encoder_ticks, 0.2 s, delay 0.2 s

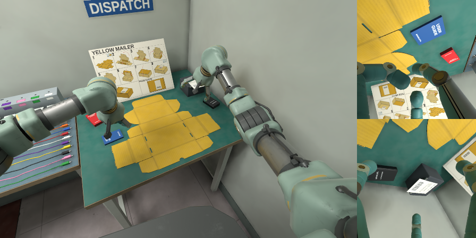R joints 62 21 -20 56 56 -97 18, 756 -334 961, 53 -2 -85, 82 27 50, 133, tips 0 -74 147, 64 37 147, -64 37 147. L joints 79 17 -84 81 82 -96 21, 659 64 937, 47 3 -88, -26 96 -11, 9, tips 0 0 147, 16 -10 108, -17 -9 108. Torso joints 392. Base. Head -18 44. Camera 106 -26 1431, 68 -22 -70, -31 -95 0
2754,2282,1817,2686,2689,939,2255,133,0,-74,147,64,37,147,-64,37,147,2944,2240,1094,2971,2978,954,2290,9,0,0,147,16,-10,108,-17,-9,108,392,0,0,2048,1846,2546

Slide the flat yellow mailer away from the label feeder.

2761,2273,1811,2661,2676,963,2244,104,0,-64,147,49,29,147,-49,29,147,2937,2238,1095,2957,2968,966,2276,10,0,0,147,17,-9,108,-17,-9,108,392,0,0,2048,1846,2546
